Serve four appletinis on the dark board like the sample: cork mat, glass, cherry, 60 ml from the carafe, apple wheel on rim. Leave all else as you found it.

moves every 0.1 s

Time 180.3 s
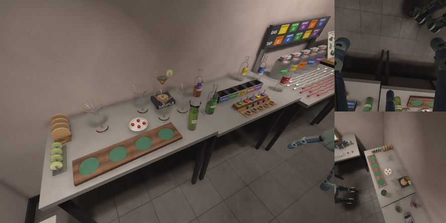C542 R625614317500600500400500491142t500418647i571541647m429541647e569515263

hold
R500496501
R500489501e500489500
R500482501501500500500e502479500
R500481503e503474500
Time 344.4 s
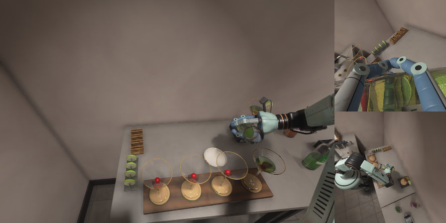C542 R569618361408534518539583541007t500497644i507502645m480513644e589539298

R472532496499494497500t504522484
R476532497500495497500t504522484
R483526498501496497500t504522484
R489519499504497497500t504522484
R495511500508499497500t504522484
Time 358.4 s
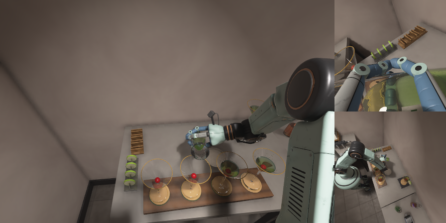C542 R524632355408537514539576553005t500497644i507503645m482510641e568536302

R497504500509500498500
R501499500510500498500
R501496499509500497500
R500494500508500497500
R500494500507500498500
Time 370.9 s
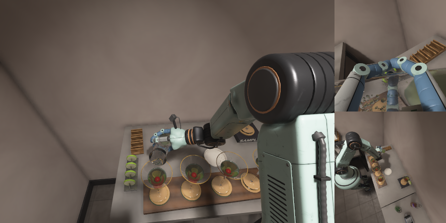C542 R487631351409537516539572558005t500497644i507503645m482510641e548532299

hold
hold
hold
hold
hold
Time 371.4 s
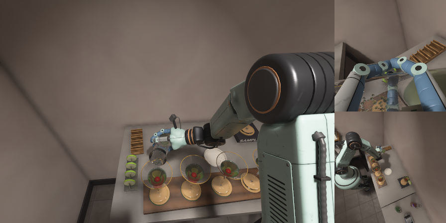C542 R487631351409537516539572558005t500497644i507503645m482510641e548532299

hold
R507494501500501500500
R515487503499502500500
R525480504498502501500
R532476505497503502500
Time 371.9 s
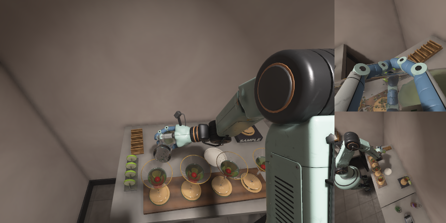C542 R493626352409536518540573556005t500497644i507503645m482510641e552530296

R537473505497504503500
R538473503496504503500
R540474502496504504500
R541475501496504504500
R543477499495505504500
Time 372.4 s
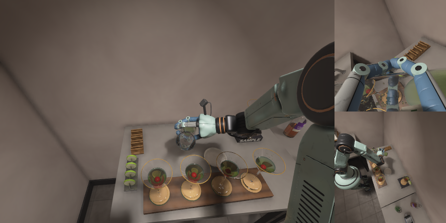C542 R514612354408532523539579547005t500497644i507503645m483510641e561524288

R543479498495505504500
R544480497495505504500
R545482496495505504500
R545484495495506505500
R545486494495506505500
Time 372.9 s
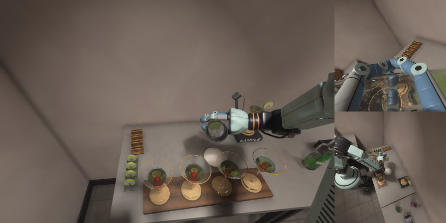C542 R538602353408526529536587535005t500497644i507503645m483510641e570522282

R545488494494506505500
R546490495494507506500
R548492495494507506500
R548495494493507506500
R547497494493508506500
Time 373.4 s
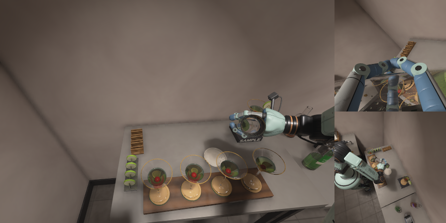C542 R563597350410520538530593520005t500497644i507503645m483510641e580523280

R548499495493508507500
R548502496493508507500
R548505496492509507500
R546508496492509507500
R545511497492509507500
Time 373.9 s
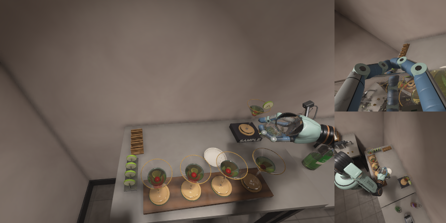C542 R589598348414515550518598502005t500497644i507503645m483510641e594529280

R545514498491509507500
R544517498491510508500
R542522498492510508500
R540526498491510507500
R536529498491510507500
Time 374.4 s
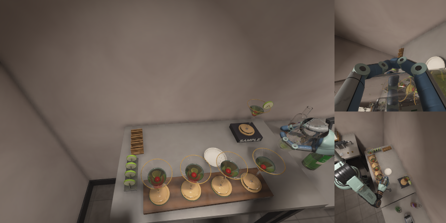C542 R613609347422512562503599484005t500497644i507503645m483510641e609540281

R535532497491510507500
R531534497492509507500
R529538496492509507500
R525540496492509507500
R523542495492509507500
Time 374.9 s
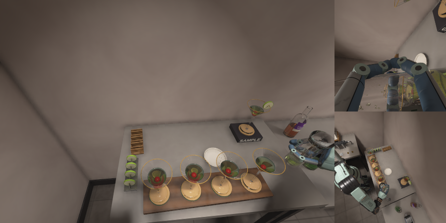C542 R630628346432511572485594471005t500497644i507503645m483511641e623554280

R519542494492508506500
R517543493492508505500
R514541493493508505500
R511538494494507504500
R508528495495504503500
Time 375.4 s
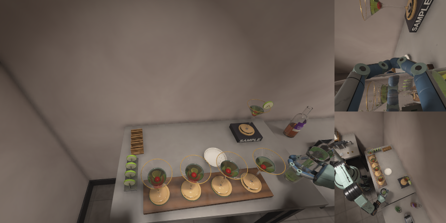C542 R639651343441514580470588463005t500497644i507503645m483511641e632570279

R505519496497503502500
R502509498498502501500
hold
hold
hold
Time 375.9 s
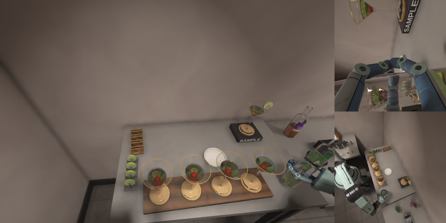C542 R641656342443515581467586461005t500497644i507503645m483511641e634573279

R500507500
R500514500
R500515500
R500512500
R500509500499500500500
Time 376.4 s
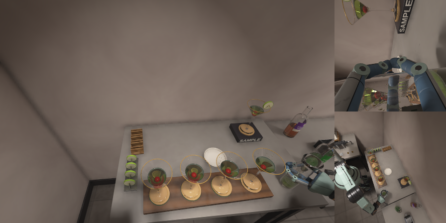C542 R641662342443515581467586461005t500497644i507503645m483511641e635578280

R500507500t500515490i477488483m517490492
R500504500t500505497i491496495m506496498
R500501500500500500500t500499500i501500500m499500500
Rt500497500i502502500m498501500
Rt500496500i503503500m498502500
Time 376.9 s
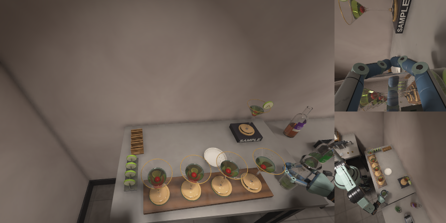C542 R641664343443515581467586461011t500494645i510503646m480512642e636580280

Rt500477500i518513499m483510503
Rt500461500i530520499m467519504
Rt500459500i536523499m461522503
Rt500467500i528517500m471516500
Rt500482501i516509500m488506499
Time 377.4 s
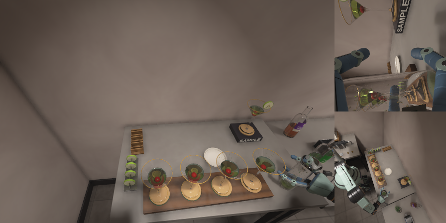C542 R641664343443515581467586461100t500447646i546527646m441534647e636580280

Rt500493501m500499500
Ri502501500m506497500
Rm508496500
Rm507496500
hold
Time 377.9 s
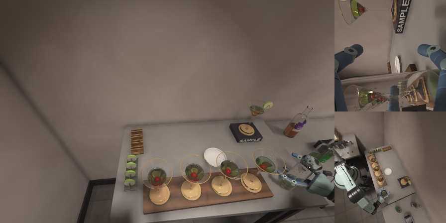C542 R641664343443515581467586461106t500440647i552530646m446531646e636580280

hold
hold
R505499492
R510498484
R515496477
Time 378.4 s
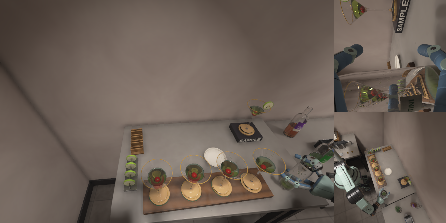C542 R643664339443515581467586461104t500440647i552530646m447530646e637580277

R518495473
R520495470
R521495469t500504500i494497500m506497500
R519488470500500498500t500510500i489494500m511494500
R515480473500500494500i489494500m511494500
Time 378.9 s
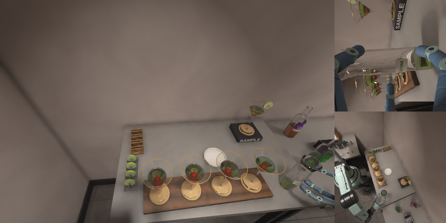C542 R654660324443516581468586461094t500445647i547527646m453527646e641579266

R508467476499498489500t500507500i489494500m511494500
R501457479499497486500t500505500i490494500m510494500
R492453483498495484500t500505500i490494500m510494500
R484454486498493483500t500511500i490494500m510494500
R477457490498492483500t500512500i490494500m510494500
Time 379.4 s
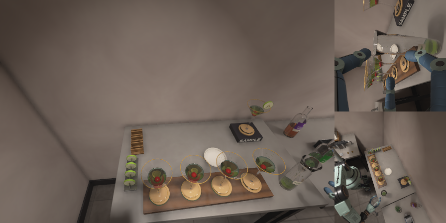C542 R653639313445532577494590458062t500456647i531518646m468518647e631553259

R471460493498490484500t500512500i490494500m510494500
R465463496498488485500t500512500i490494500m510494500
R462468499499487486500t500512500i496498500m504497500
R459471501499486487500t500508500i496498500m504498500
R459474502499486487500t500505500
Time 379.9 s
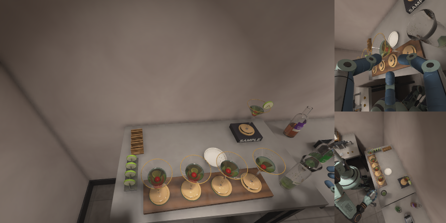C542 R634621310442550564529586458032t500475647i520512646m479512647e608530260

R459478503500486488500t500502499i496498499m505498499
R458480503500485488500t500508497i490494496m511494495
R459483503500485488500t500503499i497498499m503498499
R461484503501485489500t500506498i494496497m506496497
R463486503501484490500t500497502i505503503m494503503
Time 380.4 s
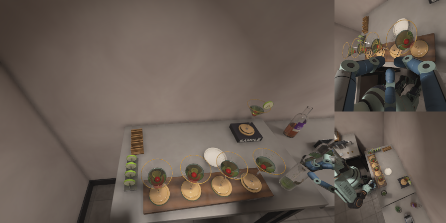C542 R611611310440564549557576470017t500482645i513508644m487508644e585517259

R464488503501484490500
R468491503501486491500i505503502
R473492502502488492500
R481494502502490494500
R488496501501493497500
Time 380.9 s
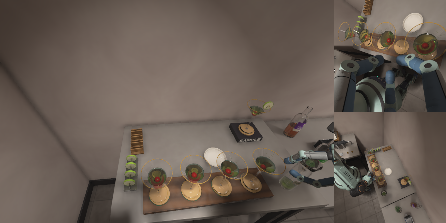C542 R595606311441573536575566489026t500479647i518510646m482511647e569513256

R494498501500497499500i501500500
hold
R500500500
hold
R499500500500499500500
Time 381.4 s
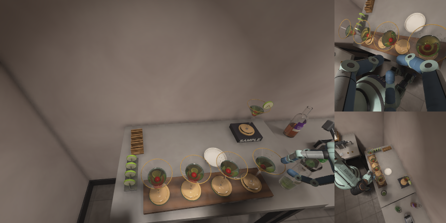C542 R594606311441573534575565491027t500479647i519510646m481511647e567512255

R495499501501497498500
R489497502501494496500
R481495502502490495500
R475494503502487493500
R472494503503485492500
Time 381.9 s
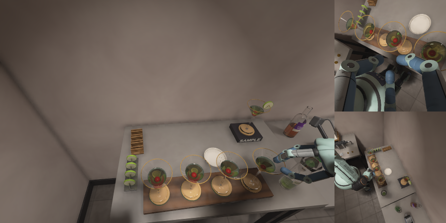C542 R586604312443577528581559503027t500479647i519510646m481511647e561511253

R471494504504483492500
R471494504504482492500
R472494505504482493500
R473495505504483494500
R473495505504483494500
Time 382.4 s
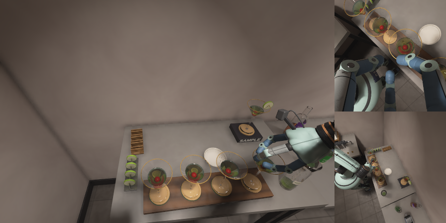C542 R571601314447584516582545534027t500479647i519510646m481511647e553510246

R473495505504483494500
R474495506505482495500
R474496506505482495500
R474496506505482495500
R473497506505482496500
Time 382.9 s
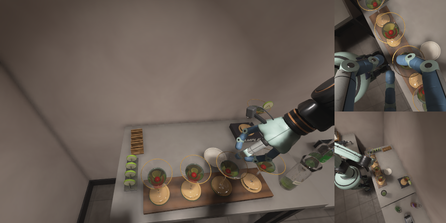C542 R557599316453588506570533564027t500479647i519510646m481511647e551510241

R473497507505482497500
R474498508505482497500
R473498508504482496500
R473498508504482497500
R473499509505482497500
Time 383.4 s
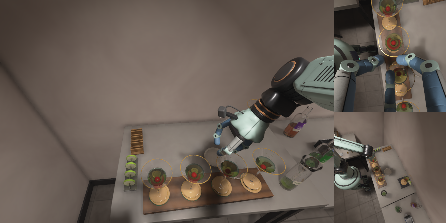C542 R542598320459591498546522586027t500479647i519510646m481511647e553510242

R471500510505481497500
R471501510505481498500
R471502511505482498500
R470502512505482497500
R468503513505482497500
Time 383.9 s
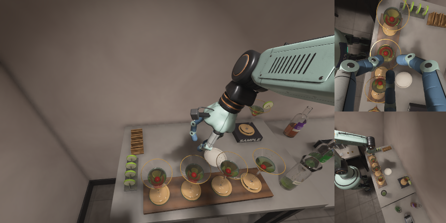C542 R527599325466594494514512598027t500479647i519510646m481511647e554511248

R467505513505482498500
R467507514505482498500
R466508515505481498500
R465510516505481498500
R464512517505482498500
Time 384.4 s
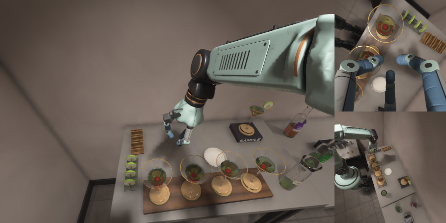C542 R509603333474596491479503598027t500479647i519510646m481511647e550513261

R463515517505482497500
R463518517505482497500
R462521518506482497500
R461524519506482497500
R461529518505482497500
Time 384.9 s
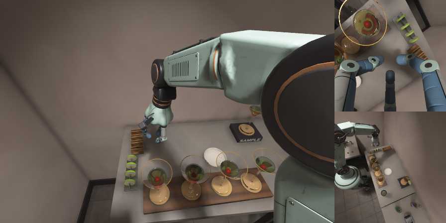C542 R488613342483598493447497585027t500479647i519510646m481511647e538520277

R462533518504482497500
R463537517504483497500
R465540516505484496500
R468543514504485496500
R471545513504485497500
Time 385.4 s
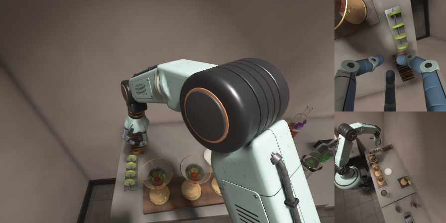C542 R469633351492600496423497564027t500479647i519510646m481511647e521534291

R473547512503486497500
R476547511503487497500
R480545509503489497500
R483541507502491497500
R488531505501493498500
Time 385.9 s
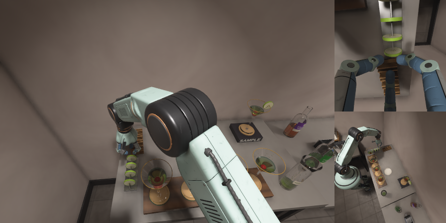C542 R456658357499600499410500544027t500479647i519510646m481511647e506552301

R493520504501495499500
R497509502
R499503500
hold
hold
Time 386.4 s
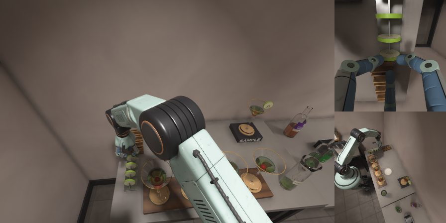C542 R454663358500600500409500540027t500479647i519510646m481511647e504557302

R501506501
R501513502501501500500
R501517502
R501517501
R501517500
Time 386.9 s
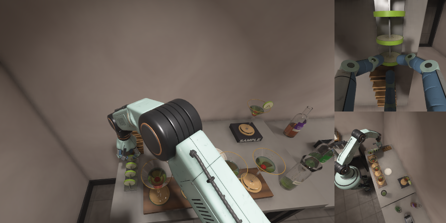C542 R455670358500600501409500541027t500479647i519510646m481511647e503560304

R500513500
R500506500
R500502500
hold
Rt500505500i496498500m505497500
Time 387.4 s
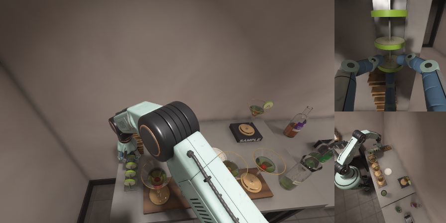C542 R455673358500600501409500541027t500479647i519510646m481511647e502562305

hold
Rt500506500i496498500m505497500
Rt500505500i496498500m505497500
Rt500505500i496498500m505497500
Rt500505500i496498500m506497499
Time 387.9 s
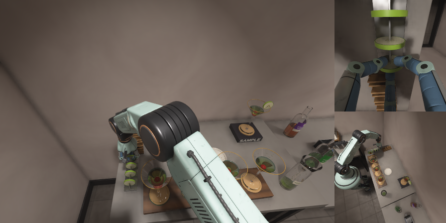C542 R455673358500600501409500541013t500487647i513508647m488507648e502562305

Rt500501500i495498500m501499499
Ri495497500
Ri494497499
Ri494497499
Rt500502499i498499499m503499499
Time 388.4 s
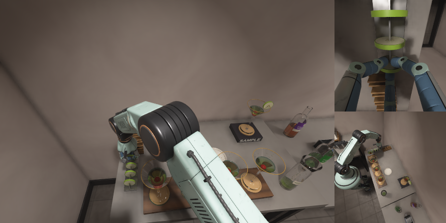C542 R455673358500600501409500541009t500487647i509504647m487507647e502562305

Rt500505498i495498497m507496497
Rt500508496i491496494m511494494
hold
Ri492497496
Rt500505498i493498497
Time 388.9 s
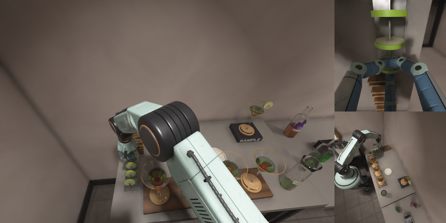C542 R455673358500600501409500541004t500491646i507502645m488506647e502562305

hold
hold
R500491500
R500480500
R500470497500501499500
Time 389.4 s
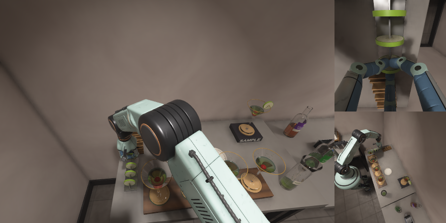C542 R455669358500600501409500541004t500491646i507502646m488506647e503560304

R500464492500502496500
R501459484500503493500
R502456476501504490500
R504455472501505487500i492499496
R506456470501505486500
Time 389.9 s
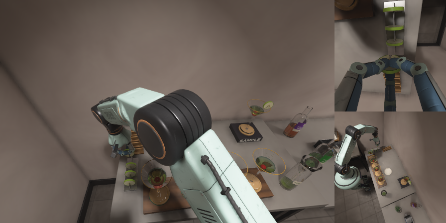C542 R456647349514599502412511547004t500491646i507502646m488507647e504547294

R508458469501506486500
R510460467501506485500
R513463464501507484500
R515469463501507483500
R517478465501507483500
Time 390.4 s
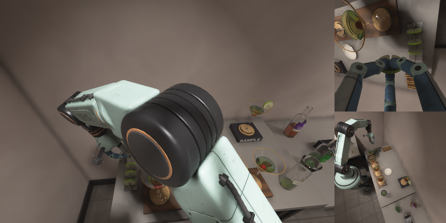C542 R464627331540592502424532557004t500491646i507502646m488507647e504538283

R516488470501506485500
R513495477501505488500
R509500485500503492500
R505502493499502496500
hold
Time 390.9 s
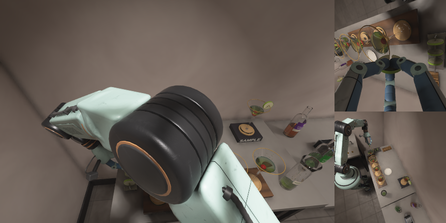C542 R470623320556583500436544563004t500491646i507502646m488507647e502537279

hold
Ri492500497
hold
R502503500499501498500
R504506501498501496500
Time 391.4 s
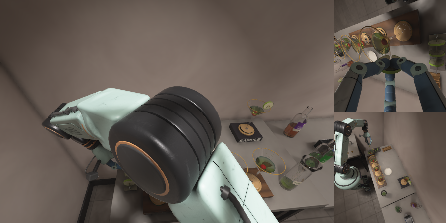C542 R471624320557582498437545563004t500491646i507503646m488507647e502538279

R504508501498501497500
R504507500499501498500i493497496
R504506499
R505507499
R506508499
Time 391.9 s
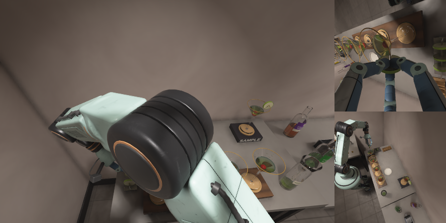C542 R473628320560580496439549563004t500491646i507502646m488507647e501539281

R507510499
R507510499
R505509499t500504498i494499497m508496496
R503505499t500501499i498499499m503499499
Rt500499500i501501500m499501500
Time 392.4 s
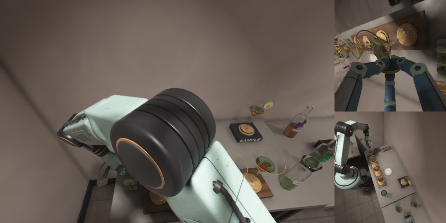C542 R476632319560580496439548563004t500491646i507502645m488506647e501539281

R500501500t500496500i503502500m497502500
Rt500495500i505503500m496503500
Rt500489501i512508501m492505500
Rt500492501i509507501m492505500
Rm498502500
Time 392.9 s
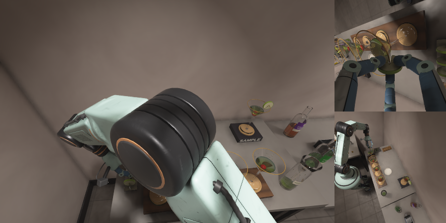C542 R476632319560580496439548563024t500480647i516508646m480511647e501539281

Rm501500500
hold
Ri500501500m502499500
hold
hold
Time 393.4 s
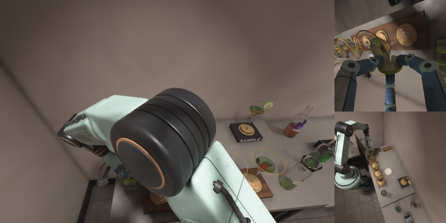C542 R476632319560580496439548563026t500479647i518510646m482511647e501539281

hold
hold
hold
R495492501
R490484502t500499500
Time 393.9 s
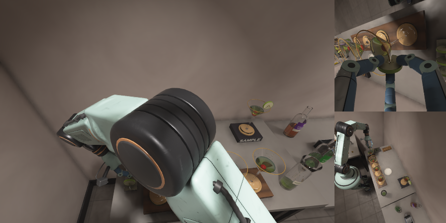C542 R475631320560580496439548563026t500479647i518511646m482511647e501539281

R486481504500499501500
R483483507499498502500
R479492514499497506500
R477503520499496510500
R479516523499494514500
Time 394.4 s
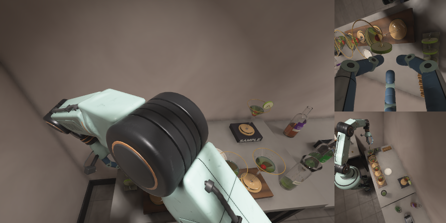C542 R465625325553585498433544560026t500479647i518511646m482511647e499542282

R484526523499493517500
R490533522499493518500m499500500
R495539522499493519500
R496543522500492519500
R497545523500492518500
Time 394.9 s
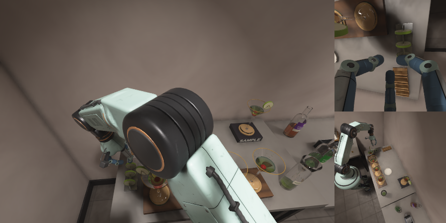C542 R458644337524597500415520549027t500479647i518511646m481511647e503543289

R497543522499493517500
R497540521499494515500
R497529517500496511500
R499520511500497507500
R500509505500499504500
